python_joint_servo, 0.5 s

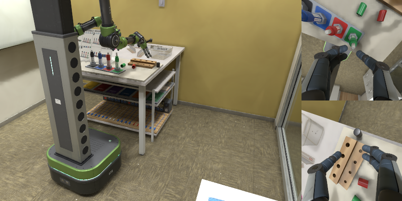R joints 1 -2 90 30 -26 117, 620 -237 888, 52 -21 -83, -76 -56 -34, 50, tips 0 -34 146, 12 33 147, -12 33 147. L joints -37 -1 112 19 -75 151, 398 -62 956, -1 1 -100, 39 -92 -1, 20, tips 0 20 146, 12 -18 147, -12 -18 147. Torso joints 731. Base. Camera -1124 -1146 1437, 80 40 -45, 46 -89 2
right.servo_j([0.024, -0.029, 1.569, 0.522, -0.462, 2.041])
right.gripper.move(0.050)
right.move_thumb(0.000, -0.034, 0.146)
right.move_index(0.012, 0.033, 0.147)
right.move_middle(-0.012, 0.033, 0.147)
left.servo_j([-0.646, -0.026, 1.951, 0.335, -1.316, 2.640])
left.gripper.move(0.020)
left.move_thumb(0.000, 0.020, 0.146)
left.move_index(0.012, -0.018, 0.147)
left.move_middle(-0.012, -0.018, 0.147)
torso.move(0.731)
base.move(0.000, 0.000, 0.000)

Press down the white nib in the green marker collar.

right.servo_j([0.149, 0.303, 1.177, 0.407, -0.695, 2.366])
left.servo_j([-0.647, -0.030, 1.939, 0.344, -1.299, 2.632])
left.gripper.move(0.021)
